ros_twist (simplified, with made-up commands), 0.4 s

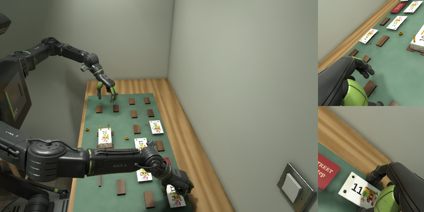R 687 -355 861, -1 0 -100, 100 0 -1, 60, tips 15 10 124, 24 84 125, 7 85 125, -10 41 66, -21 39 60. L 439 248 923, -9 -18 -98, -89 45 0, 60, tips 15 -9 124, 24 -84 125, 6 -84 125, -10 -40 66, -21 -39 60. Base. Camera 482 -882 1587, 19 82 -53, 98 -19 6

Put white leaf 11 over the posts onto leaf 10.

right_twist: {linear: {x: 0.000, y: 0.000, z: -0.010}, angular: {x: 0.00, y: 0.00, z: 0.00}}
right_gripper: {position: 0.057}
right_thumb: {thumb_x: 0.000, thumb_y: 0.007, thumb_z: 0.000}
right_index: {index_x: 0.000, index_y: -0.006, index_z: 0.000}
right_middle: {middle_x: 0.000, middle_y: -0.006, middle_z: 0.000}
right_ring: {ring_x: 0.000, ring_y: 0.000, ring_z: 0.000}
right_little: {little_x: 0.000, little_y: 0.000, little_z: 0.000}
left_twist: {linear: {x: 0.000, y: 0.000, z: 0.000}, angular: {x: 0.00, y: 0.00, z: 0.00}}
left_gripper: {position: 0.060}
left_thumb: {thumb_x: 0.000, thumb_y: 0.000, thumb_z: 0.000}
left_index: {index_x: 0.000, index_y: 0.000, index_z: 0.000}
left_middle: {middle_x: 0.000, middle_y: 0.000, middle_z: 0.000}
left_ring: {ring_x: 0.000, ring_y: 0.000, ring_z: 0.000}
left_little: {little_x: 0.000, little_y: 0.000, little_z: 0.000}
cmd_vel: {linear: {x: 0.000, y: 0.000}, angular: {z: 0.000}}
